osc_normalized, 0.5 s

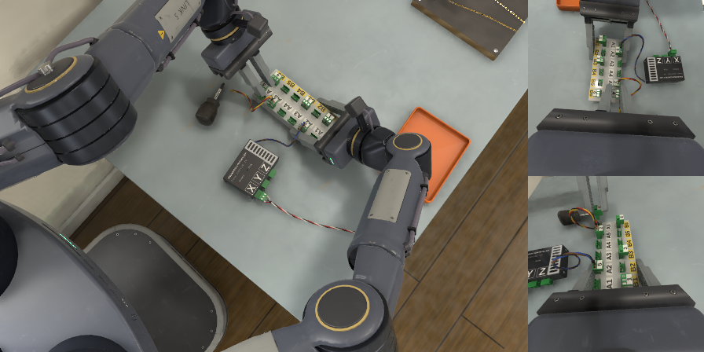R 628 -72 18, -4 81 -59, 100 5 0, 70. L 599 23 73, 3 -60 -80, -100 -5 0, 14. Camera 339 -221 863, 17 16 -97, 69 -72 0

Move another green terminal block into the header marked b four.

[0.005, -0.002, 0.040, 0.000, 0.000, 0.000, -0.09, 0.243, -0.273, 0.007, 0.000, 0.000, 0.000, 1.00]
